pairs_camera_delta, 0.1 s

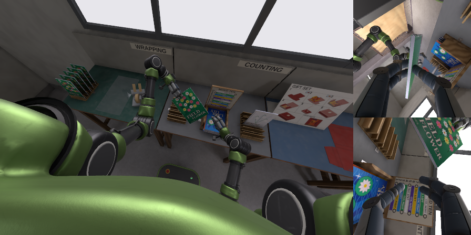R 246 11 767, -38 -75 54, -21 -50 -84, 30, tips 0 -24 145, 12 23 146, -12 23 146. L 24 -133 719, 58 81 6, 31 -29 91, 0, tips 0 7 144, 12 -10 146, -12 -11 146. Base. Camera 1693, 0 -47 -88

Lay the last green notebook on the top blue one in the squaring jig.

R: position x=+7 y=-9 z=-64 rotation rx=+15.2 ry=-7.2 rz=-21.0 grip=+1 thumb thumb_x=+0 thumb_y=+0 thumb_z=+0 index index_x=+0 index_y=+0 index_z=+0 middle middle_x=+0 middle_y=+0 middle_z=+0 | L: position x=+19 y=-1 z=-1 rotation rx=-23.4 ry=+10.0 rz=-8.4 thumb thumb_x=+0 thumb_y=-27 thumb_z=-16 index index_x=+0 index_y=+26 index_z=-14 middle middle_x=+0 middle_y=+25 middle_z=-13 | base forward=+0 left=+0 turn_left=+0.0
